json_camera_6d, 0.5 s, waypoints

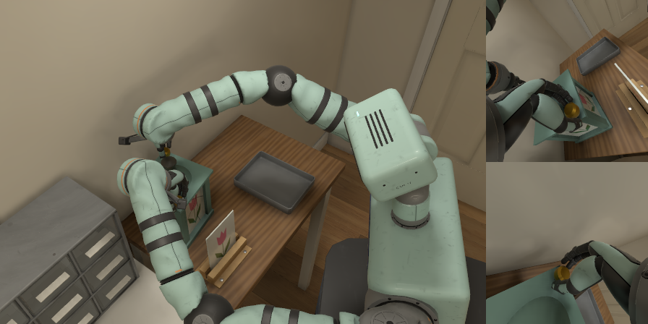R -204 -30 1128, 0 70 71, 0 -71 70, 34, tips 13 16 105, 20 63 105, 5 63 105. L -154 90 1012, 0 69 72, -27 69 -67, 34, tips 13 -16 105, 20 -62 105, 6 -63 105. Base. Camera 990, 0 -69 -72
{"right": {"position": [-0.204, -0.030, 1.128], "rotation": [-1.000, 0.002, -0.001, -0.002, -0.715, 0.700], "gripper": 0.034, "thumb": [0.013, 0.016, 0.105], "index": [0.020, 0.063, 0.105], "middle": [0.005, 0.063, 0.105]}, "left": {"position": [-0.154, 0.090, 1.012], "rotation": [0.964, 0.189, -0.189, -0.267, 0.694, -0.668], "gripper": 0.034, "thumb": [0.013, -0.016, 0.105], "index": [0.020, -0.062, 0.105], "middle": [0.006, -0.063, 0.105]}, "base": [0.000, 0.000, 0.000]}

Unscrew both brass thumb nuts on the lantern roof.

{"right": {"position": [-0.204, -0.028, 1.126], "rotation": [-0.985, -0.123, 0.121, 0.173, -0.710, 0.683], "gripper": 0.034, "thumb": [0.013, 0.016, 0.105], "index": [0.020, 0.062, 0.105], "middle": [0.005, 0.063, 0.105]}, "left": {"position": [-0.152, 0.089, 1.013], "rotation": [0.898, 0.322, -0.300, -0.440, 0.652, -0.618], "gripper": 0.034, "thumb": [0.013, -0.016, 0.105], "index": [0.021, -0.062, 0.105], "middle": [0.005, -0.063, 0.105]}, "base": [0.001, 0.001, 0.000]}
